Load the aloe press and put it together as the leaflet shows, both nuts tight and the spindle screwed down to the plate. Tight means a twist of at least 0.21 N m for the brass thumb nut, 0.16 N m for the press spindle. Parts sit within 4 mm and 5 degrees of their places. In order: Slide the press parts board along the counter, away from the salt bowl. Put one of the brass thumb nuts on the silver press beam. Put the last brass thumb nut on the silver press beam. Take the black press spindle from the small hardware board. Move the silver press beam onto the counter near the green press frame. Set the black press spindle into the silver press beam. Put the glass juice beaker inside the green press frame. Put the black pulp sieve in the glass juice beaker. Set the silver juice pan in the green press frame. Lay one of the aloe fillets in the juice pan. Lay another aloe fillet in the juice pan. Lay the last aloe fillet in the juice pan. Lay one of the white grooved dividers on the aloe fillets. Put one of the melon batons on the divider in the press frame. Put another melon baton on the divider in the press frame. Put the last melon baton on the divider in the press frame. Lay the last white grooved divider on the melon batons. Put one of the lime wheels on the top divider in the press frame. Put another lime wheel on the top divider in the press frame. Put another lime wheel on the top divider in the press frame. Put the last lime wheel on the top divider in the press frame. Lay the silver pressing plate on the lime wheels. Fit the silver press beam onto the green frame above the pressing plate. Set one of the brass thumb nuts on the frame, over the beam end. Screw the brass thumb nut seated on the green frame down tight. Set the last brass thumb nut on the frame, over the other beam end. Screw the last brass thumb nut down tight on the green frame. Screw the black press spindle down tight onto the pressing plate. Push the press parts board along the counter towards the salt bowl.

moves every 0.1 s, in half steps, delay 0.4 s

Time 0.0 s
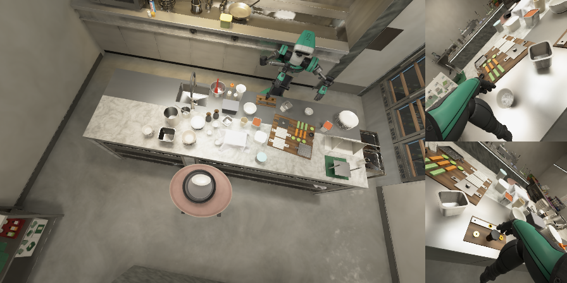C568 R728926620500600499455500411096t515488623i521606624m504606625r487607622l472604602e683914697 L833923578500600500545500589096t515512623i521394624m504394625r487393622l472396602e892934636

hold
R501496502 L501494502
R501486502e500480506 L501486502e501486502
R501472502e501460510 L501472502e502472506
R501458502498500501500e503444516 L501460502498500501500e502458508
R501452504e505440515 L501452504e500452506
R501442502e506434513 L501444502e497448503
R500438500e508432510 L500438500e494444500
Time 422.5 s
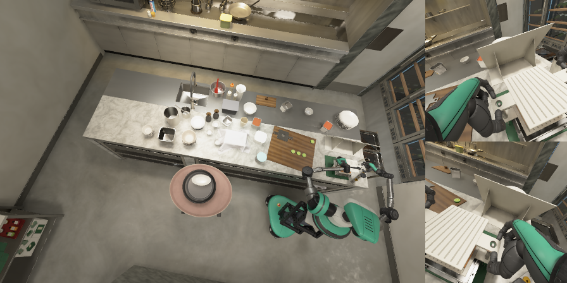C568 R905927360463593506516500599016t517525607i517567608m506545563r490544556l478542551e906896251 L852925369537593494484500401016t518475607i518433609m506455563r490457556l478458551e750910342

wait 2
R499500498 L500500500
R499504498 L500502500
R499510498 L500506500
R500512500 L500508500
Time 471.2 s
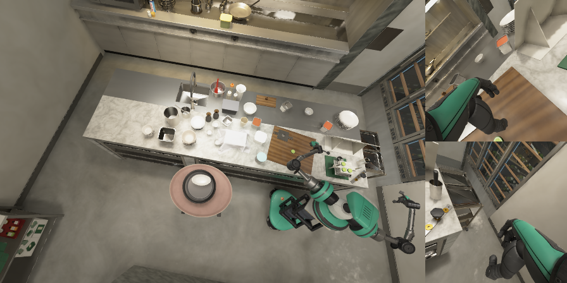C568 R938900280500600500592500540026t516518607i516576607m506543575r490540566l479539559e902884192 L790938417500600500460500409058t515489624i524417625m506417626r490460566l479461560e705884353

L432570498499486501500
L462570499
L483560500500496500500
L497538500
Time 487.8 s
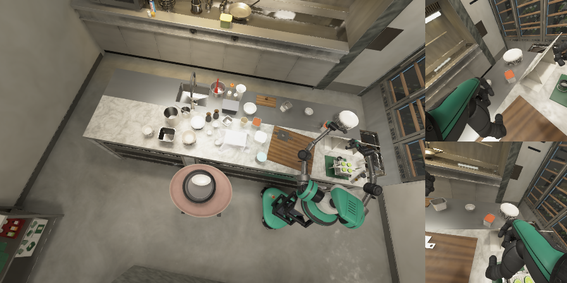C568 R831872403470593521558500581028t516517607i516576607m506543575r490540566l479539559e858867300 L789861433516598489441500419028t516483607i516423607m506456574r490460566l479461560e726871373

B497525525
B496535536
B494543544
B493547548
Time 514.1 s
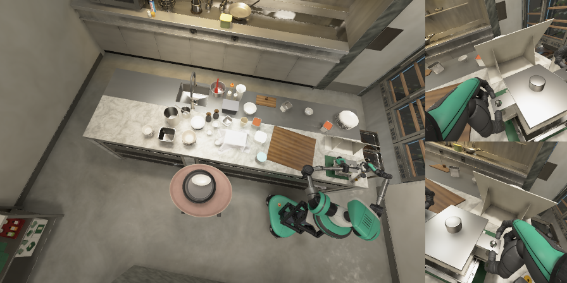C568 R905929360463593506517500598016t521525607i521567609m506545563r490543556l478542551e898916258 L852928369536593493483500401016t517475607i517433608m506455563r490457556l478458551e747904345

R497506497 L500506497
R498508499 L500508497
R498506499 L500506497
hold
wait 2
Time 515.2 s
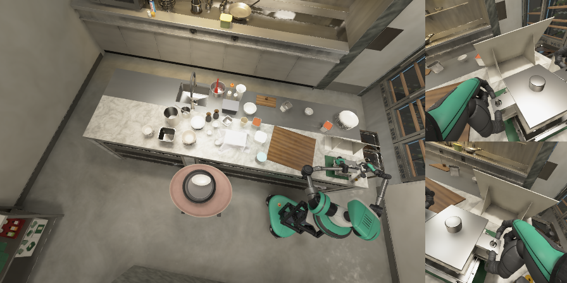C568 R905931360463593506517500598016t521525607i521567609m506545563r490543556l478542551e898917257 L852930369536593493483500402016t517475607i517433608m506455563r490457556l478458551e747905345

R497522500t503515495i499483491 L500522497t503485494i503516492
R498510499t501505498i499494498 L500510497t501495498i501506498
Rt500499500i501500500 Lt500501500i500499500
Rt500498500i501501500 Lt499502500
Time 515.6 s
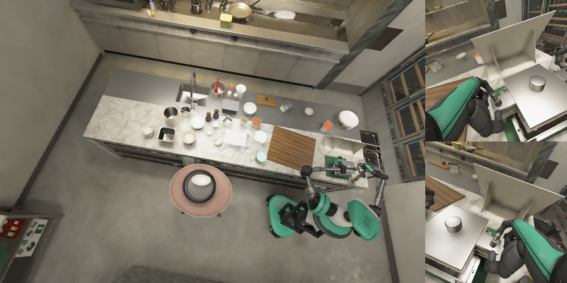C568 R905938360463593506517500598016t521525607i521567609m506545563r490543556l478542551e897920256 L852936369536593493483500402016t517475607i518433608m506455563r490457556l478458551e746908344

Rt500497500i501502500 Lt499503500i499498500
Rt500497500i501502500 Lt499503500i499498500
Rt499495500i501507500m500500502r500499501l500499501 Lt499505500i499493499m500500502r500501501l500501501
Rt497496499i498507499m500499506r500499502l500500503 Lm500501506r500501502
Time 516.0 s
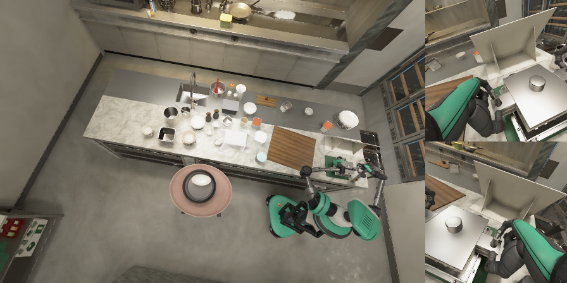C568 R905941360463593507517500599017t521524607i521568609m506545563r490543556l478542551e897921256 L852939369537593493483500401018t517476607i518432609m506455563r490457556l478458551e746909343

Rt496498499i497505499m500500506r500498506l500499504 Lt500502499m500502507r500502506l501502505
R500500500m500500506r500499504l501497504 Lm500501507r500501504l501501504
Ri497500500m500500505r500497504l501497504 Lm500500505r500501507l501502504
Rt499500500m500499504r500498503 Lr500501505l500500504
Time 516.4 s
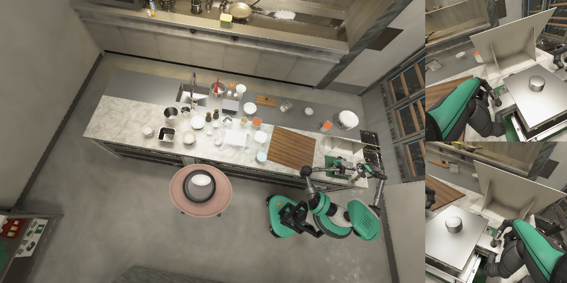C568 R905941360463593506517500598024t520519607i521573609m506544564r490542557l478542552e897921256 L852939369537593493483500401025t516481607i516427608m506456564r490457556l478459551e746909343

Rm500500503r500499503l500500503 Lr500501503
Lm500500501r500500502l500500502
hold
Rr500501501
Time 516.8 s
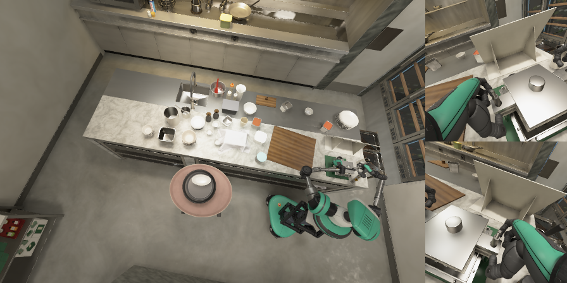C568 R905941360463593506517500598027t517518606i518576608m506544571r490540562l479539556e897921256 L852939369537593493483500401026t516482606i516424608m506457572r490459562l479461556e746909343

R503490500r500501501 L497490500
R510472498r500501501 L490474502
R518448497 L482452503e487476507
R525424494 L473432504e482466509
R528412494 L471418505e482462509
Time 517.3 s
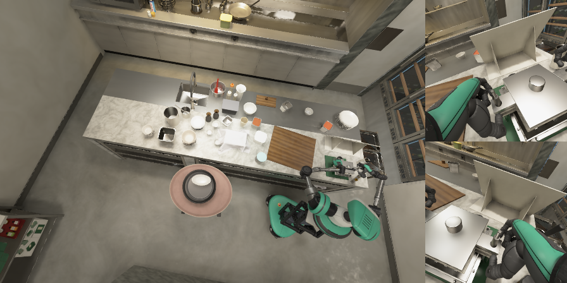C568 R905941360463593506517500598026t516518606i516576608m506544574r490540565l478539559e897921256 L852939369536593493483500401027t516482606i516424608m506457574r490460566l479461559e746909343

R528410494 L471416505
R524424496 L476428504500500500500
R517442498 L482446503
R510466498 L490466502
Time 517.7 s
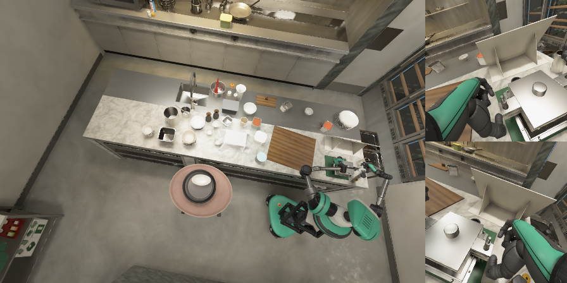C568 R909929359463593507517500598026t516518606i516576608m506544574r490540566l478539559e898917257 L848929369537593494483500401027t516482606i516424608m506457574r490460566l479461559e743905345

R504486498
R503496500
hold
hold
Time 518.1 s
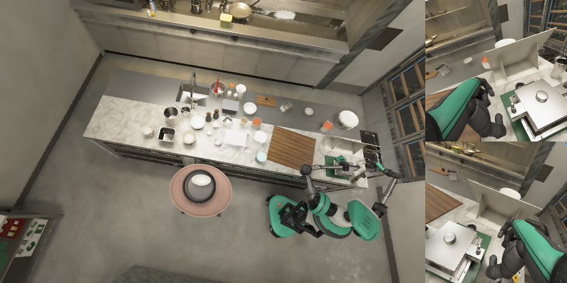C568 R913916359463593506517500598026t516518606i516576608m506544574r490540566l478539559e900908261 L844916370537593494483500401027t516482606i516424608m506457574r490460566l479461559e741899346

hold
hold
L500500497
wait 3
R500482497 L500482500
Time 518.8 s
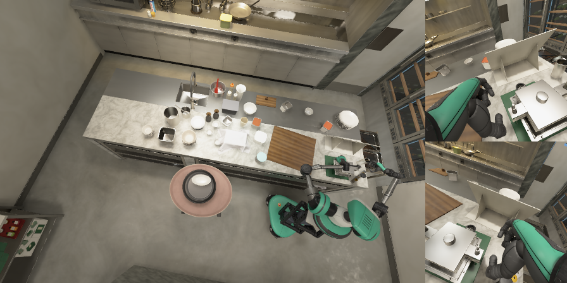C568 R913915358463593506517500598026t516518606i516576608m506544574r490540566l478539559e900907261 L844915370537593494483500401027t516482606i516424608m506457574r490460566l479461559e741899346

R497464497500498500500t500499500i500501499 L498464499t500501500i500499500
R487448497500492500500 L499446489500496503500
R471452492500484500500i500501500 L497446475499492507500
R444484486500470500500 L497472443501480518500e544462502
R424524480500456500500 L497508418499468530500e562464499
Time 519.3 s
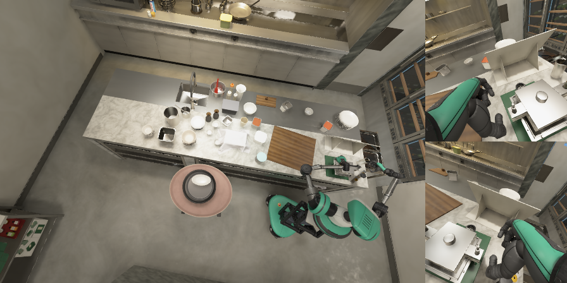C568 R913914358463593506517500598026t516518606i516576608m506544574r490540566l478539559e900906261 L844914370537593494483500401027t516482606i516424608m506457574r490460566l479461559e741899346

R419548479500452500500 L496532402498462534500e575454493
R431542481500458500500 L497536405498462534500e577442487
R446532485499468502500 L495534414499468530500e564432484
R460524489499478502500e495514503 L493532425499472527500e559426478
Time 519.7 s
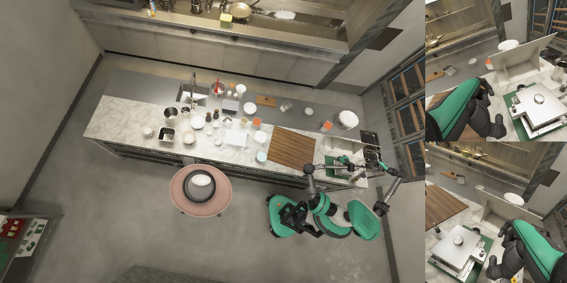C568 R908906357463593503507500600028t516517606i516577608m506544574r490540566l478539559e899903263 L843905365532595495489499401028t516483606i516423608m506457574r490460566l479461559e746893346

R478512495e500506497 L493524445498478522500e546434478
R491502498500496500500 L496514463500484516500e533450481
L498508480498492509500e520474488
hold
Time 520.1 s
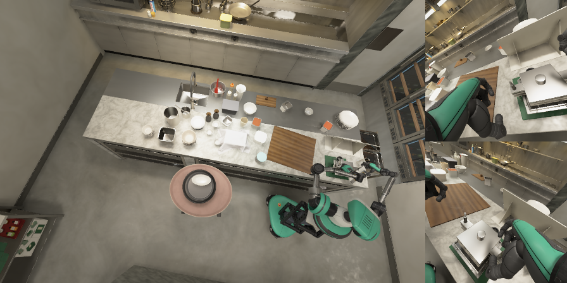C568 R895913353464593493480500598028t517517606i516577608m506544574r490540566l478539559e897910263 L842911349513599500512498401028t516483606i516423608m506457574r490460566l479461559e760882344

hold
L499500502500500500500
hold
B501497501
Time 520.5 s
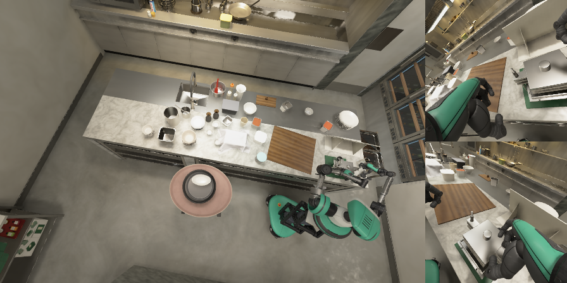C568 R891916352465593490473500596028t517517606i516577608m506544574r490540566l478539559e897911263 L840916338500600501526501403028t516483606i516423608m506457574r490460566l479461559e767872341

B503488505
B507474511
B510461517
B514450521
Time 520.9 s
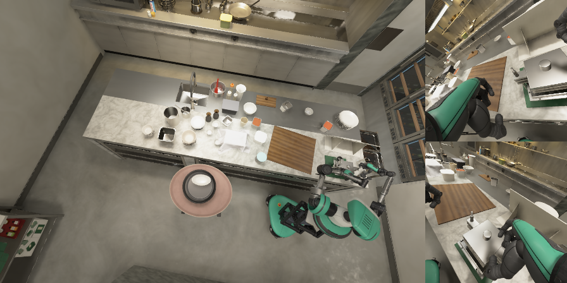C568 R891916352464593490473500596028t517517606i516577608m506544574r490540566l478539559e897910263 L840916338500600500527500404028t516483606i516423608m506457574r490460566l479461559e767872341

L514502496 B516442524
B517438526
B517438527
B516442526
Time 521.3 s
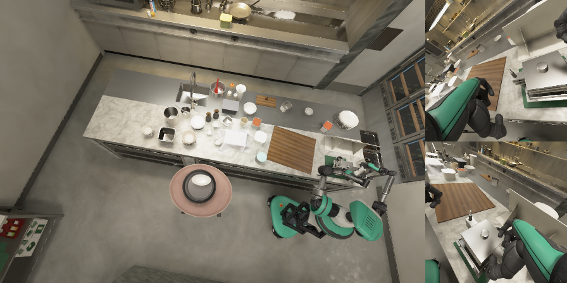C568 R895915353465593489470501596028t517517606i516577608m506544574r490540566l478539559e906910264 L845915338501600500529500404028t516483606i516423608m506457574r490460566l479461559e773872338

B515448523
R496498501 B511458518
B508469513
B504484507
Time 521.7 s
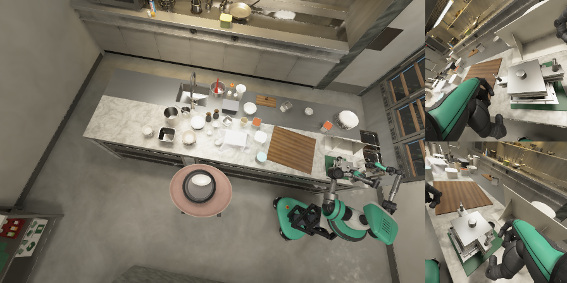C568 R914916354465593486464500593028t516517606i516577608m506544574r490540566l478539559e928910267 L865916336500600500536500407028t516483606i516423608m506457574r490460566l479461559e791872332

B502491504
B501488504
B502476509
B504465514
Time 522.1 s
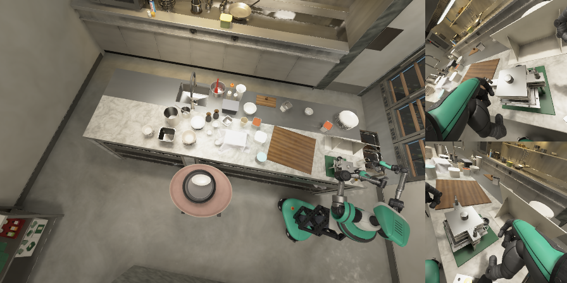C568 R927916357466593484459500591028t516517606i516577608m506544574r490540566l478539559e945910270 L878916336499600500541500409028t516483606i516423608m506457574r490460566l479461559e804872328

B505455517
B506448520
B506444522
B506442524
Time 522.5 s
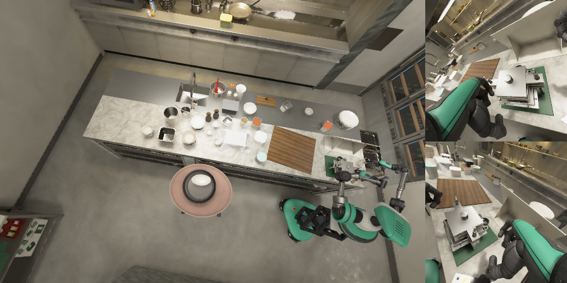C568 R926915358468593484457501590028t516517606i516577608m506544574r490540566l478539559e950910271 L879916336501600500542500409028t516483606i516423608m506457574r490460566l479461559e809872326

B506443523
B506446522
B506452519
B504460516
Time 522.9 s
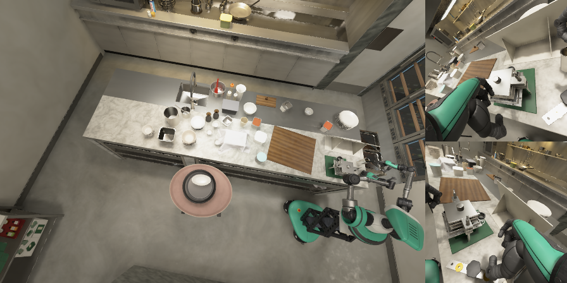C568 R943916358467593482453500588028t516517606i516577608m506544574r490540566l478539559e968910272 L896916333499600500547500412028t516483606i516423608m506457574r490460566l479461559e823872320

B503470511
B502482507
hold
hold
